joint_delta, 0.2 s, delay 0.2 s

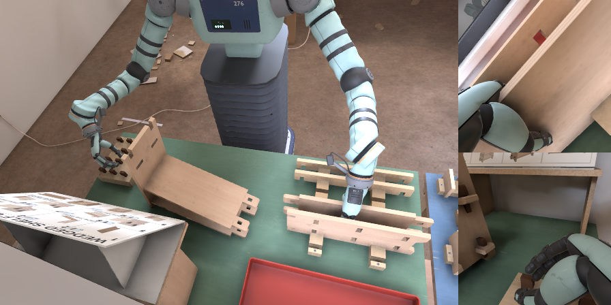R joints 24 32 15 80 95 -84 29, 545 -338 891, 3 71 -71, 100 -4 1, 21, tips 13 23 104, 17 56 105, 4 56 105. L joints 39 41 -5 68 62 -75 19, 615 410 868, 0 0 -100, -100 3 0, 6, tips 13 -28 104, 21 -47 106, 4 -47 105. Torso joints 267. Base. Camera 991 298 1692, -53 -26 -81, -23 96 -15

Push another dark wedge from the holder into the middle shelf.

R510496496488493504496500t500500500i500500500m500500500 L497498499495499507494494t503476489i496516493m499507496
